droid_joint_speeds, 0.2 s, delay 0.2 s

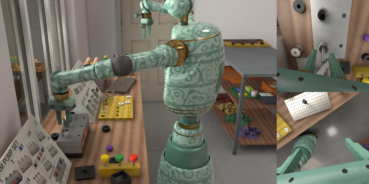R joints 146 73 -123 103 152 -128 73, 404 -429 365, 0 0 -100, 0 -100 0, 110. L joints 103 65 -117 65 -104 87 -112, 488 557 146, 0 0 -100, -99 -11 0, 31. Torso joints 363. Base. Camera -252 1640 807, 30 -88 -37, -95 -33 0

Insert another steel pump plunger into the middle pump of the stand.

[0.00, 0.00, 0.00, 0.00, 0.00, 0.00, 0.00, 0.00, 0.23, 0.04, -0.02, 0.16, -0.14, 0.24, 0.03, 0.72, 0.000, 0.000, 0.000, 0.00]
